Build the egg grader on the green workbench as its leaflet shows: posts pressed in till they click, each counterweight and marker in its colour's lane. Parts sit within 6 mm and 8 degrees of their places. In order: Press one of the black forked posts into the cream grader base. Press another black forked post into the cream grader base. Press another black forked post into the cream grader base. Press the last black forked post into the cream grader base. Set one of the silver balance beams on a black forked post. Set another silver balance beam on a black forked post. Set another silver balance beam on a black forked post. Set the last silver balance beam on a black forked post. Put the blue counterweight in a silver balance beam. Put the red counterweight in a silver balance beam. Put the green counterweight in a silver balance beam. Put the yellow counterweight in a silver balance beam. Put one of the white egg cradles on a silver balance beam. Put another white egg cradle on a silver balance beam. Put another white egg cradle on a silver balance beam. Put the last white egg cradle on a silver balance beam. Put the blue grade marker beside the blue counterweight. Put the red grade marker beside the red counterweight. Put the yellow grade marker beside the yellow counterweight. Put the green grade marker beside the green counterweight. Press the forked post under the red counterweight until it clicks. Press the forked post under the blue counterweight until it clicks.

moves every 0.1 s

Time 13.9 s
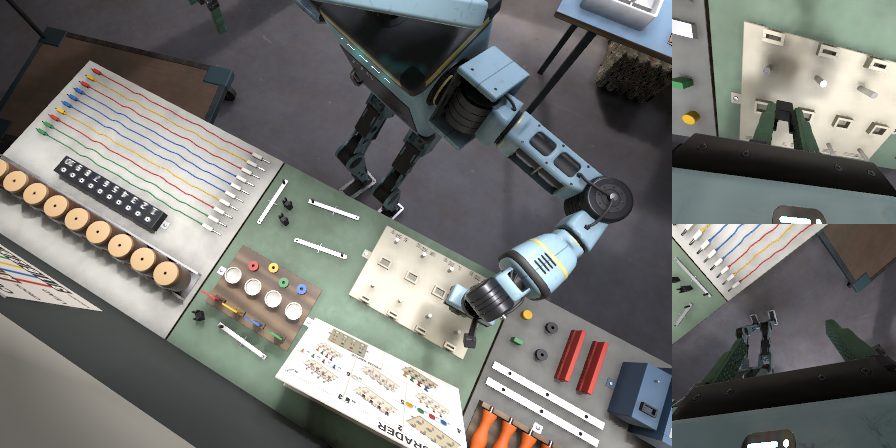C572 R423687446500600500435500576110e422668514 L579758279501600500414501551024e638694327

L538514512e522508527
L524517507
L511517503
L504511501
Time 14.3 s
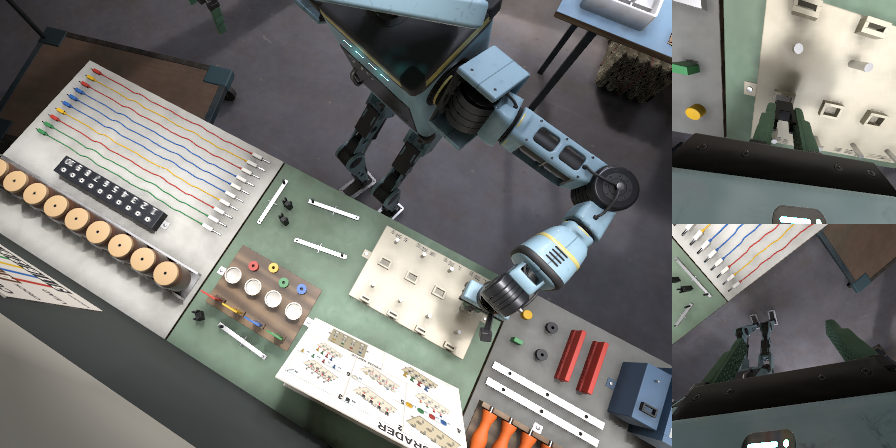C572 R423687446500600500435500576110e422668514 L590765282501600500413501550024e645696335

L501504500
hold
hold
L500503499
L500507499500500501500
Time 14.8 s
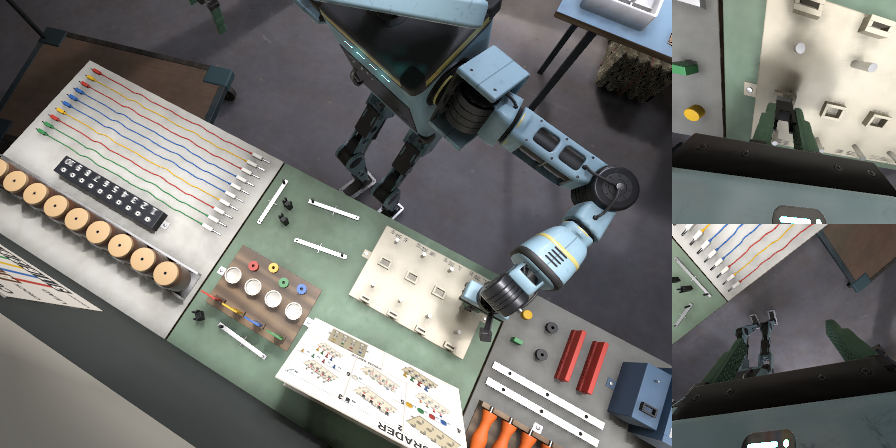C572 R423687446500600500435500576110e422668514 L591766282501600500413501550024e645696335

L500508499
L500508500
L500509500
L500509500
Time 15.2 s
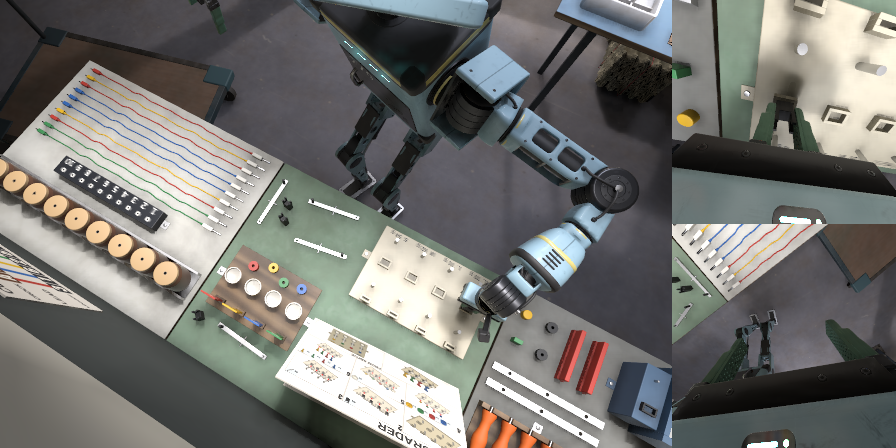C572 R423687446500600500435500576110e422668514 L590770282500600500413500550024e644696334

L500509500
L500509500
L500512500
L500514500
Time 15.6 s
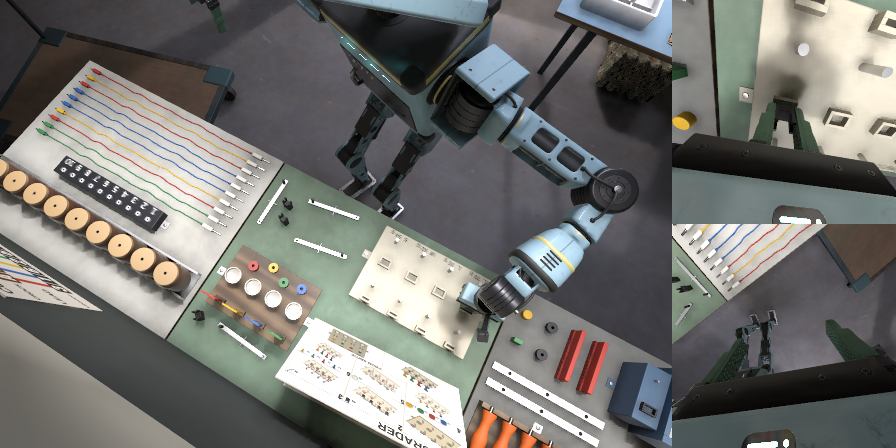C572 R423687447500600500435501576110e422668514 L590771282500600500413500550024e644695333

L501514500
L501513500
L501505500
L500498500
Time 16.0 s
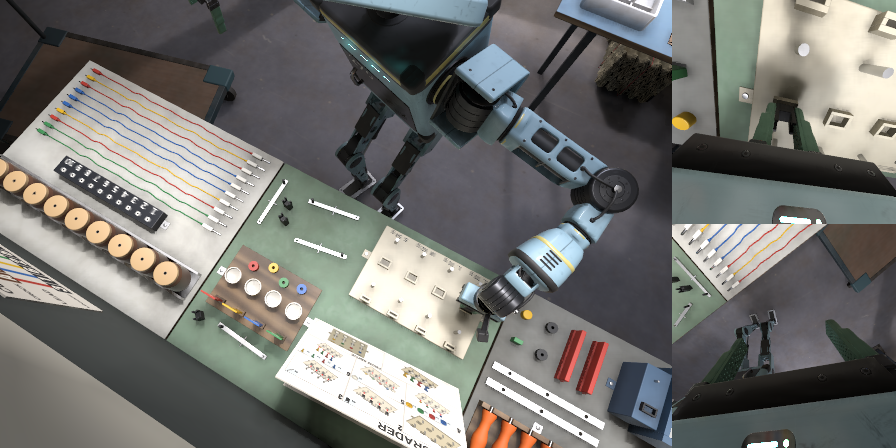C572 R423687447500600500435501576110e422668514 L590772282500600500413500549024e644695334

L500497500
L500496500
Le499503501
hold
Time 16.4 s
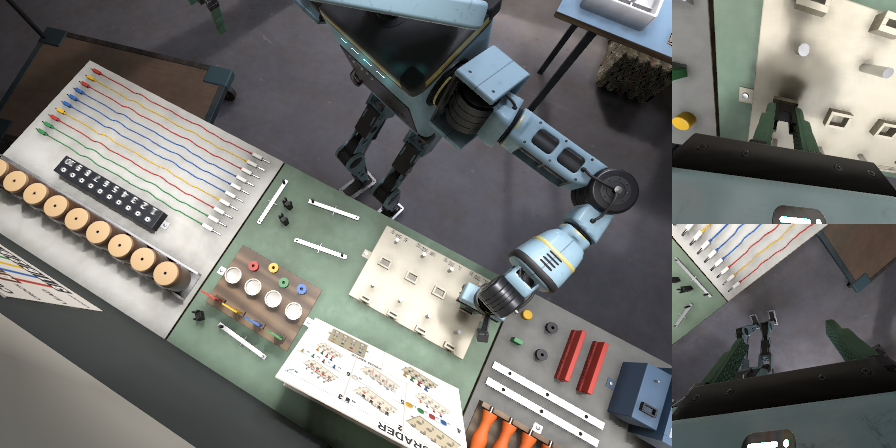C572 R423687446500600500435500576110e422668514 L590772282500600500413500549024e644696334

L500496500500500500500
hold
hold
L500505500
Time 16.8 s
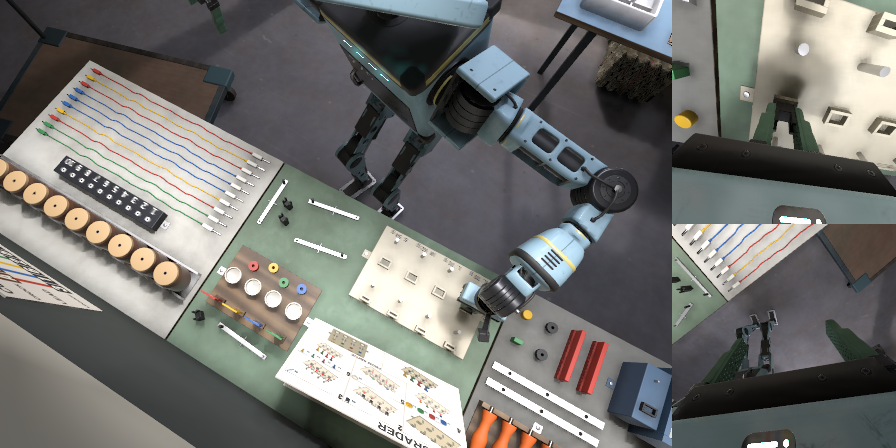C572 R423687446500600500435500576110e422668514 L590771282500600500413500549024e644696334

L500510500
L500512500
L500516500
L501516500
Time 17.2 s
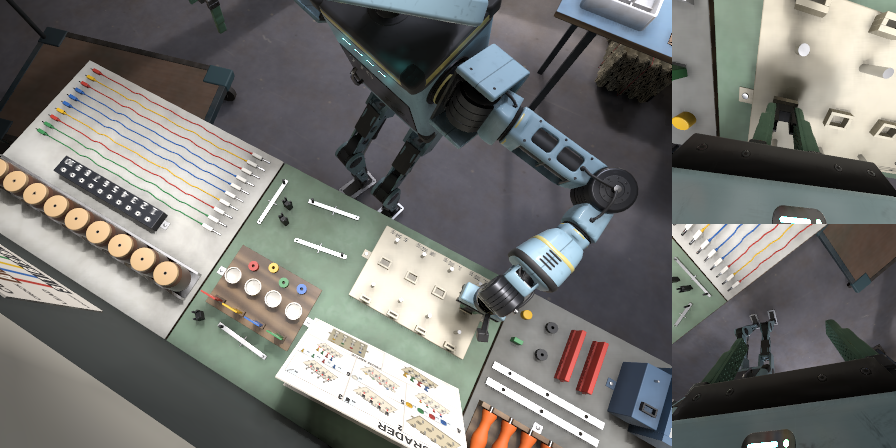C572 R423687447500600499435501576110e422668514 L590772282500600499413500549024e644696333

hold
hold
hold
L501510500
L500504500
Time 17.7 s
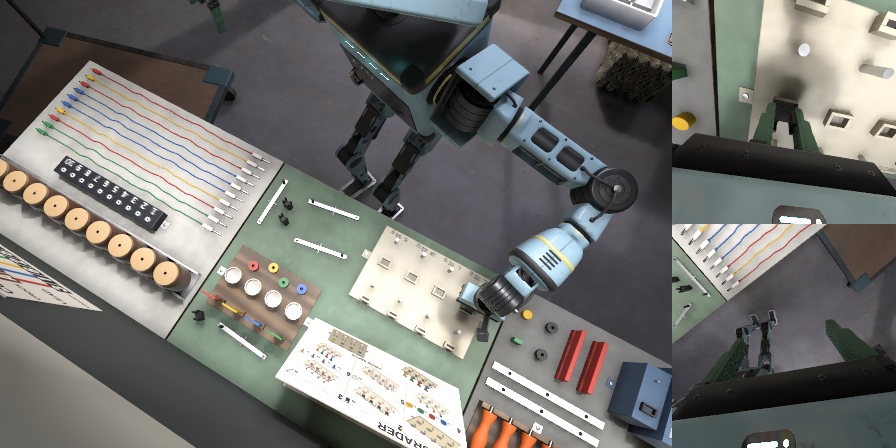C572 R423687447500600499435501576110e422668514 L590772282500600499413500549024e644696334

L500500500
L500498500
L500497500
hold
hold
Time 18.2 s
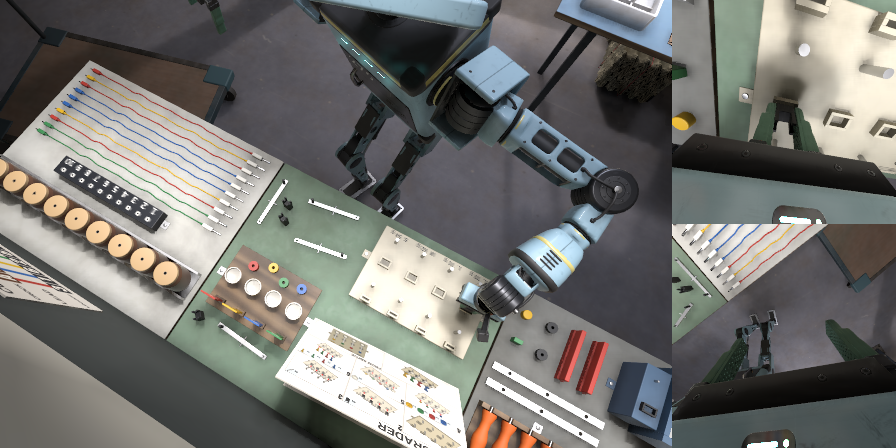C572 R423687446500600500435500576110e422668514 L590772282500600499413500549024e644696334

L500497500501500500516
hold
hold
hold
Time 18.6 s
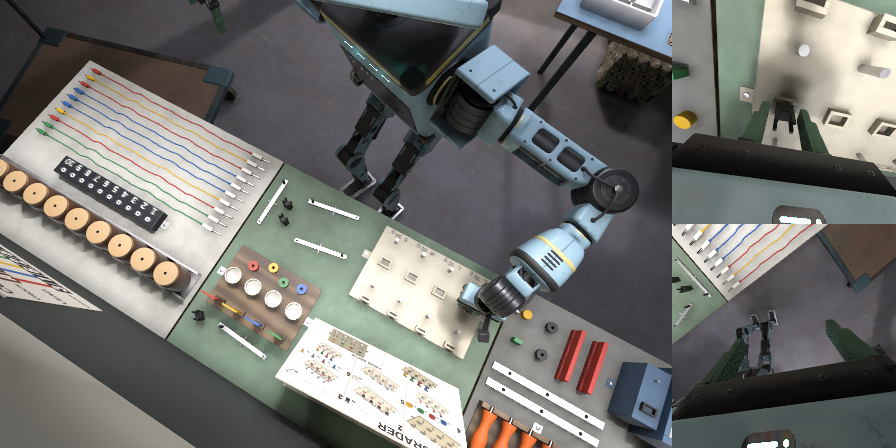C572 R423687446500600500435500576110e422668514 L590771282500600500413500549040e644696334

L500493501
L500480501
L495467503e502503504
L489459506e501503501
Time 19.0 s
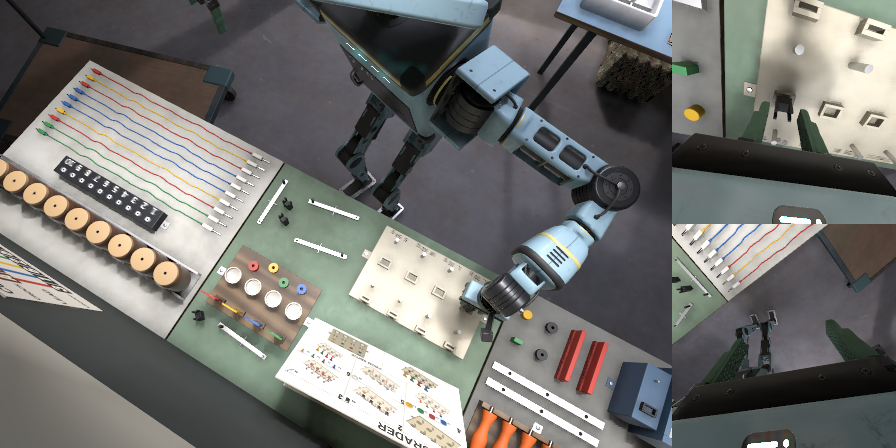C572 R423687446500600500435500576110e422668514 L590765282500600500413500549040e645696335

L478458511500501500500e497499495
L466464516500502500500e490496487
L455472521501503499503e485494480
L448480524501503500500
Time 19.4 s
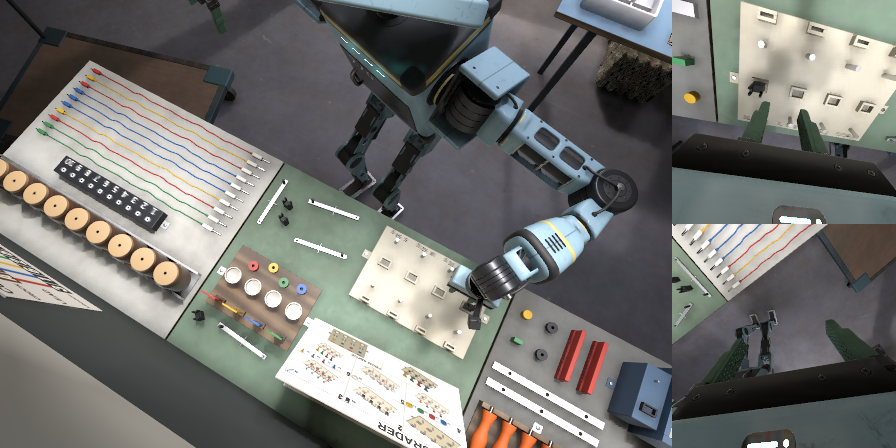C572 R423687446500600500435500576110e422668514 L576747289500600500414500551042e641695330

L445488527501503500500
L444494528500504500500
L444497528500504500500
L443499528501504500500
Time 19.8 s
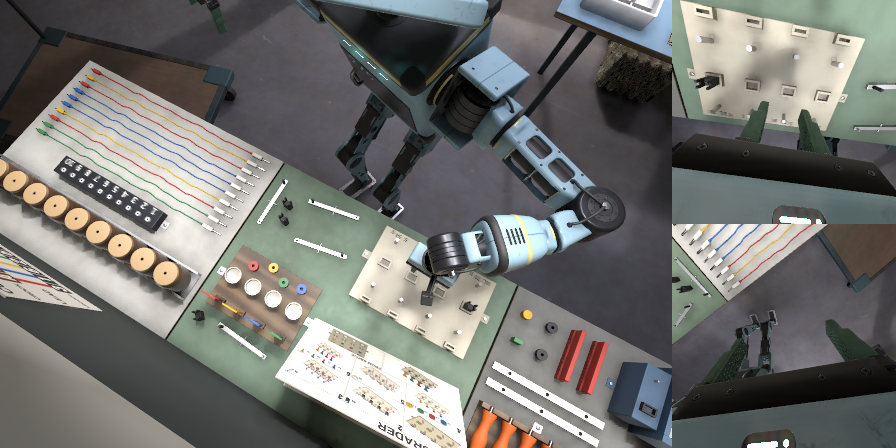C572 R423687446500600500435500576110e422668514 L552743301501600499417501556043e627689318

L443500528501504500500
L443500527500504501500e447485474
L444500527500504501500e444483479
L443500528500504501500
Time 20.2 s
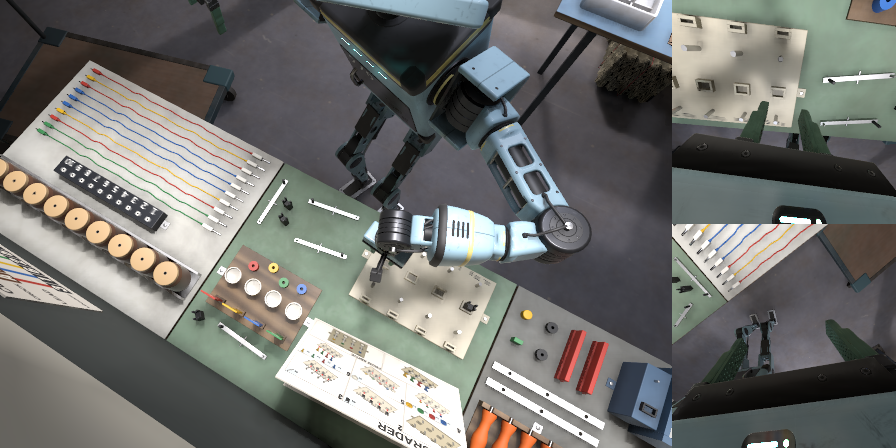C572 R423687446500600500435500576110e422668514 L531743311501600500420501560043e604683306

L444501528501504500500
L444501528501504500500e436493492
L444500527500504501500e436492498
L444500527500504501500e438495503
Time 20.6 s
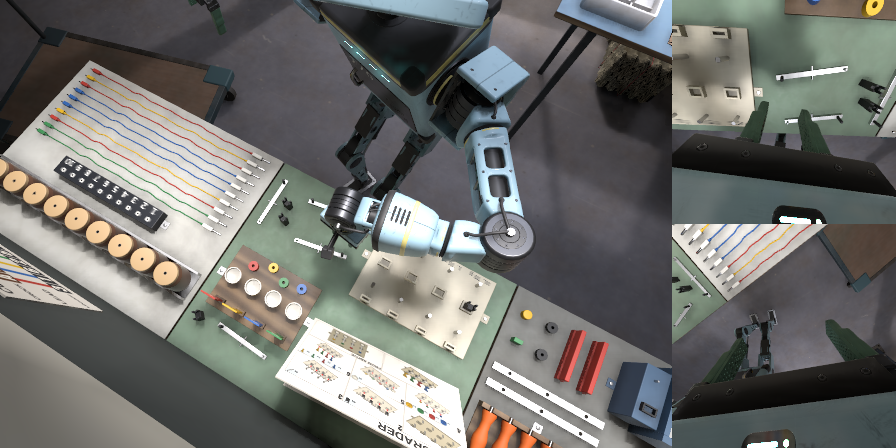C572 R423687446500600500435500576110e422668514 L506744323501600500424501565043e576680302

L443500527500504501500e438497508
L444505528500504500500e438501513
L446511527500504500500e441506517
L447516526500503501500e446509520
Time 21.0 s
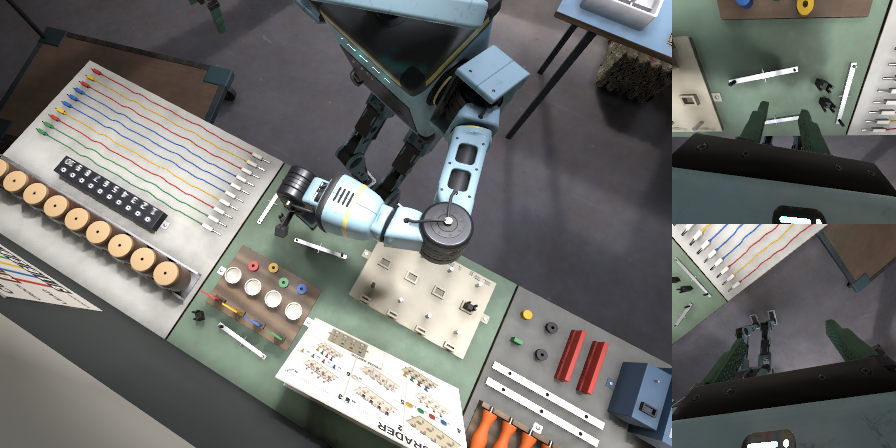C572 R423687446500600500435500576110e422668514 L482745335502600500428501569043e549680308

L454525522500502501500e453514521
L464532517e463518519
L476533511500501501500e475519514
L488530505e488517507
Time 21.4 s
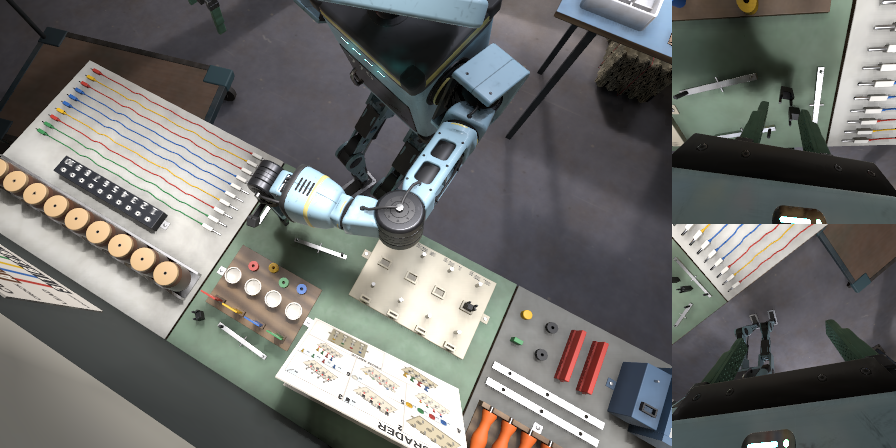C572 R423687446500600500435500576110e422668514 L462758345501600500430501571043e532687316

L496521500e495511503
L500510499
hold
hold
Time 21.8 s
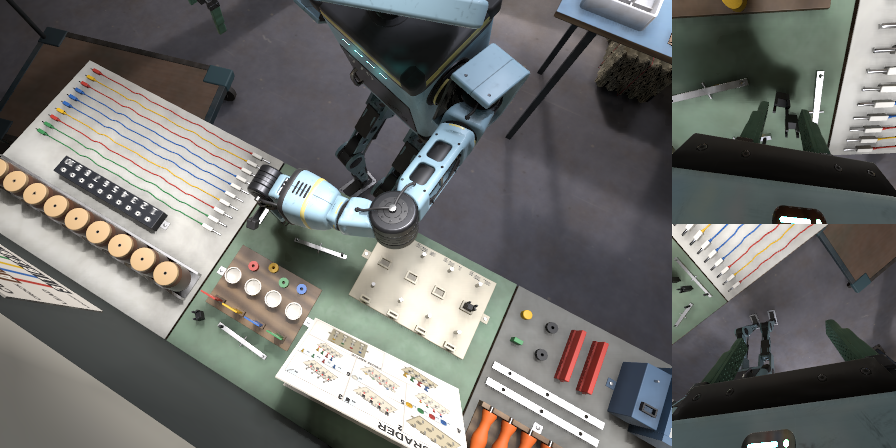C572 R423687446500600500435500576110e422668514 L461763345501600500430500571043e530689317

hold
L502502500500499499500
L503504500
L503509501
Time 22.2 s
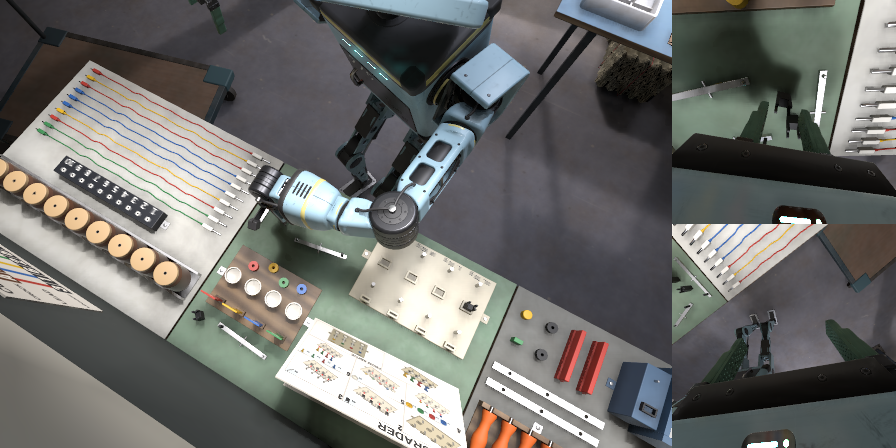C572 R423687446500600500435500576110e422668514 L462764345501600500429501571043e530690317

L502515500
L501519500
L500519500
L500516500
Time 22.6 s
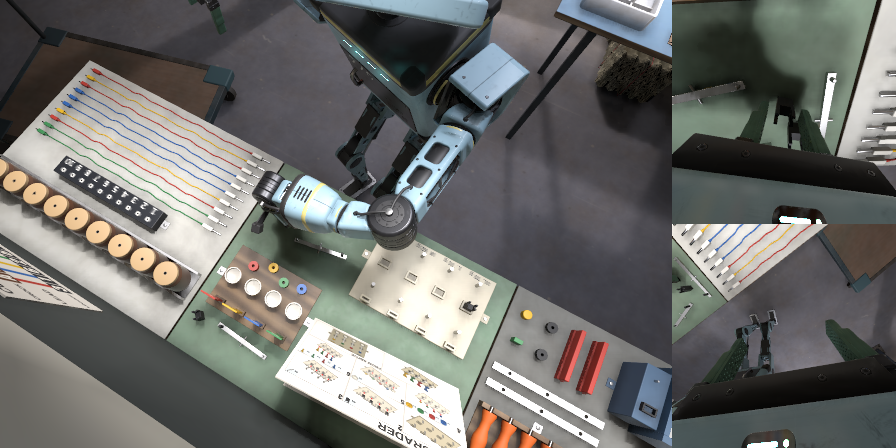C572 R423687446500600500435500576110e422668514 L463772346502600500429501571043e530694317

L499510500
L500506500
L500503500500500500460
L500501500500500500460
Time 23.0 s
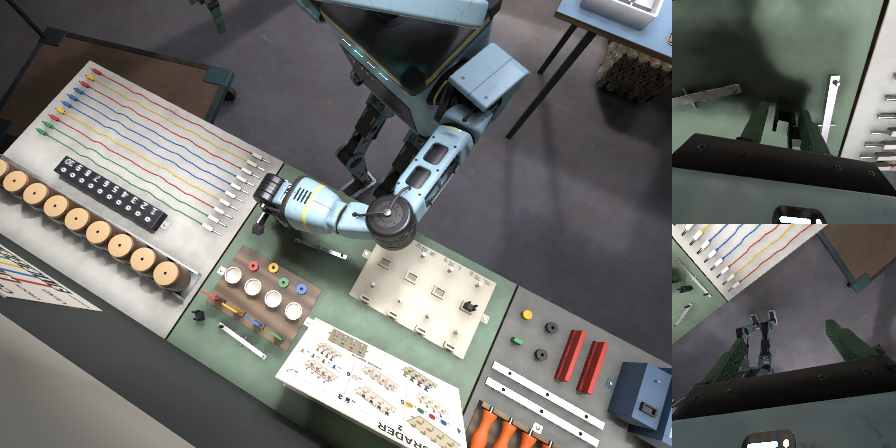C572 R423687446500600500435500576110e422668514 L462775346501600500429501571035e530696317

L500500500500500500460
L500500500500500500473
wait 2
L501498500
L503489499
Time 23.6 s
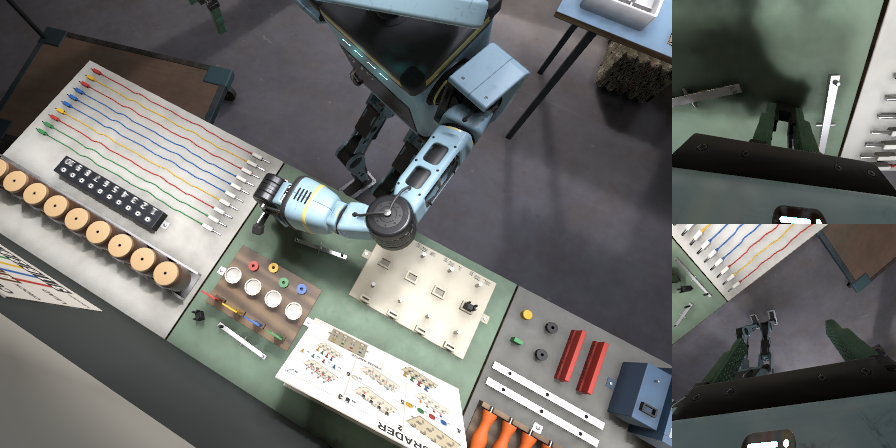C572 R423687446500600500435500576110e422668514 L463774346501600500429501571024e530696317

L506479497
L517474491500499500500e517481488
L530474485
L542479479500498499500
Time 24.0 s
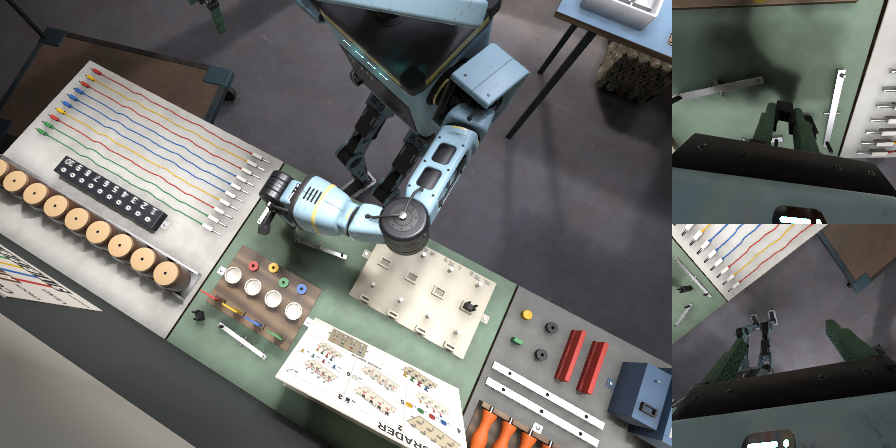C572 R423687446500600500435501576110e422668514 L470764342501600500429501570024e538689312

L549485477500497499500
L551489475500496500500e552490481
L552492475500495500500e554492485
L553494474501495499500e559496488
